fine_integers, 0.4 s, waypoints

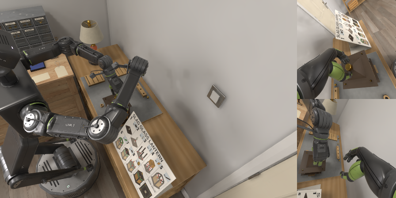R 523 -262 432, 0 1 -100, 65 76 1, 41, tips 15 19 124, 24 75 126, 6 75 125, -10 41 66, -22 39 59. L 452 -164 247, 0 5 -100, -7 100 5, 33, tips 15 -23 125, 24 -71 126, 6 -71 125, -10 -40 65, -22 -39 59. Base. Camera 101 -791 1130, 44 43 -78, 77 -64 8
52278,-26226,43234,-10816,-29429,-126,4100,1497,1873,12431,2415,7465,12561,616,7480,12511,-979,4066,6551,-2175,3917,5920,45241,-16406,24744,-1133,31349,830,3261,1457,-2308,12452,2403,-7072,12577,605,-7066,12524,-958,-3976,6496,-2164,-3917,5915,0,0,0

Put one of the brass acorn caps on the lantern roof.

52258,-26218,43253,-10817,-29429,-128,4135,1449,1885,12435,2420,7540,12559,614,7485,12508,-980,4069,6564,-2105,3927,5840,45526,-15971,32463,-1278,31429,836,3247,1460,-2262,12463,2401,-7091,12576,606,-7059,12527,-957,-3975,6630,-2130,-3877,5861,-2,3,6
